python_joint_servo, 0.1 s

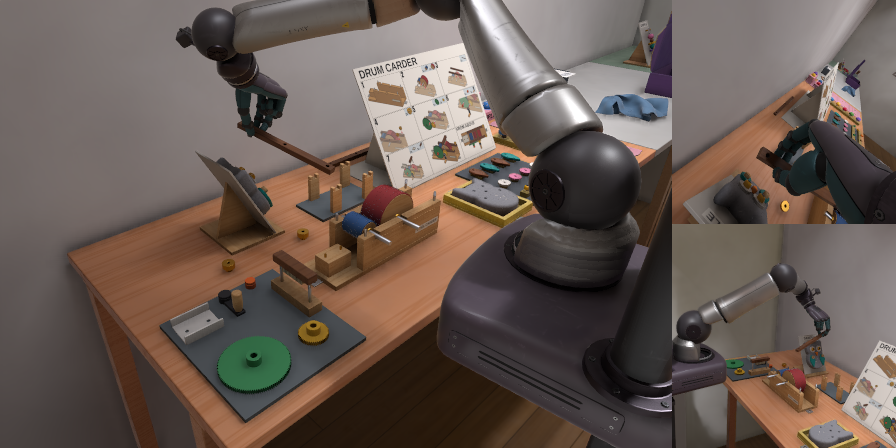R joints 26 59 65 74 90 -92 -53, 669 -37 209, 17 -2 -98, 12 -99 4, 11, tips 15 33 124, 24 59 125, 7 59 125, -10 43 56, -22 42 51. Torso joints 711. Base. Camera -58 584 556, 55 -66 -52, -77 -64 0
arm.servo_j([0.446, 1.026, 1.130, 1.291, 1.566, -1.611, -0.925])
arm.gripper.move(0.011)
arm.move_thumb(0.015, 0.033, 0.124)
arm.move_index(0.024, 0.059, 0.125)
arm.move_middle(0.007, 0.059, 0.125)
arm.move_ring(-0.010, 0.043, 0.056)
arm.move_little(-0.022, 0.042, 0.051)
torso.move(0.711)
base.move(0.000, 0.000, 0.000)

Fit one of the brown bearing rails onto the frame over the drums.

arm.servo_j([0.567, 1.005, 1.155, 1.369, 1.774, -1.752, -0.640])
arm.gripper.move(0.000)
arm.move_thumb(0.018, 0.057, 0.115)
arm.move_index(0.021, 0.047, 0.121)
arm.move_middle(0.005, 0.048, 0.120)
arm.move_ring(-0.010, 0.044, 0.055)
arm.move_little(-0.021, 0.041, 0.052)
